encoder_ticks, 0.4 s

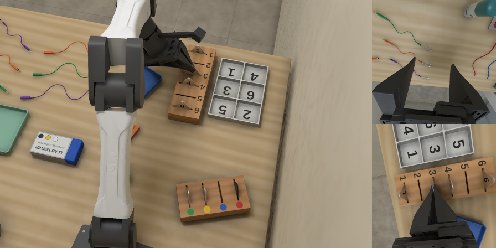R joints 15 52 55 78 119 -80, 529 -302 54, 4 -49 -87, -99 -10 1, 1. L joints 0 25 76 79 89 0, 397 296 113, -1 -2 -100, 0 100 -2, 75. Camera -87 -493 890, 47 16 -87, 32 -95 0
2215,2638,2677,2939,3405,1138,1,2048,2330,2915,2952,3056,2046,75

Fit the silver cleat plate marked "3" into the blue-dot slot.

2214,2630,2603,3026,3404,1149,0,2048,2330,2915,2952,3056,2046,75
